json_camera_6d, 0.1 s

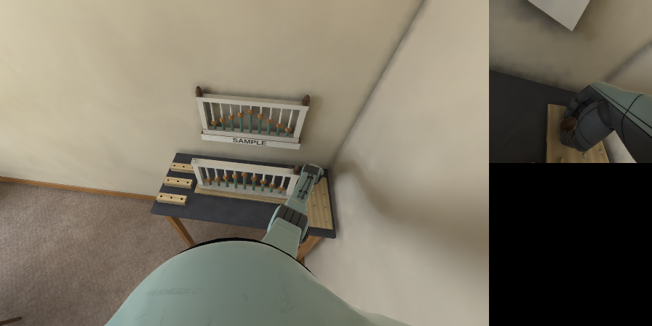R 337 98 1099, 0 61 80, 61 -63 48, 27, tips 19 31 149, 31 77 150, 8 76 150, -14 48 80. Base. Head -9 53. Camera 1763, 0 -61 -79
{"arm": {"position": [0.337, 0.098, 1.099], "rotation": [-0.790, -0.489, 0.371, 0.614, -0.628, 0.479], "gripper": 0.027, "thumb": [0.019, 0.031, 0.149], "index": [0.031, 0.077, 0.150], "middle": [0.008, 0.076, 0.150], "ring": [-0.014, 0.048, 0.080]}, "base": [0.000, 0.000, 0.000], "head": [-0.160, 0.918]}

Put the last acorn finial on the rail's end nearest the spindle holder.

{"arm": {"position": [0.337, 0.098, 1.099], "rotation": [-0.790, -0.489, 0.371, 0.614, -0.627, 0.479], "gripper": 0.011, "thumb": [0.020, 0.040, 0.147], "index": [0.030, 0.071, 0.149], "middle": [0.008, 0.076, 0.149], "ring": [-0.014, 0.048, 0.079]}, "base": [0.000, 0.000, 0.000], "head": [-0.159, 0.918]}
